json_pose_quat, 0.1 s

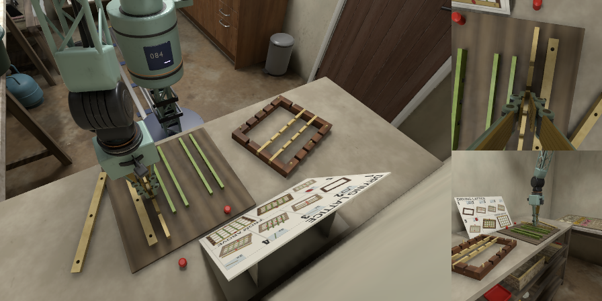R 747 -262 53, 0 0 -100, 1 -100 0, 9. Camera 1128 -228 680, -51 32 -80, 49 87 3
{"arm": {"position": [0.747, -0.262, 0.053], "rotation": [0.000, 1.000, 0.004, 0.000], "gripper": 0.009}}

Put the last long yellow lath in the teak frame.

{"arm": {"position": [0.746, -0.253, 0.093], "rotation": [0.000, 1.000, -0.009, 0.000], "gripper": 0.000}}
